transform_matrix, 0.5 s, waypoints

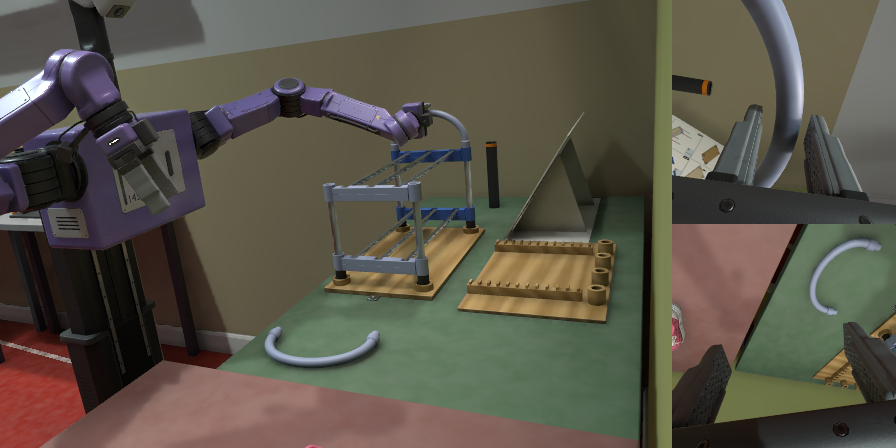R 422 -272 370, 32 22 -92, -56 83 0, 94. L 532 706 357, 1 100 5, -1 -5 100, 37. Base. Camera 1082 -940 543, -46 85 -27, 89 44 -12
right matrix: -0.763 -0.561 0.321 0.422 -0.515 0.828 0.222 -0.272 -0.391 0.004 -0.920 0.370; gripper: 0.094
left matrix: -1.000 -0.006 0.009 0.532 0.009 -0.046 0.999 0.706 -0.006 0.999 0.046 0.357; gripper: 0.037
base: 0.000 0.000 0.000

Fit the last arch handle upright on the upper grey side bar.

right matrix: -0.763 -0.561 0.322 0.422 -0.515 0.828 0.223 -0.272 -0.391 0.005 -0.920 0.370
left matrix: -1.000 -0.007 0.007 0.531 0.008 -0.047 0.999 0.690 -0.006 0.999 0.047 0.358
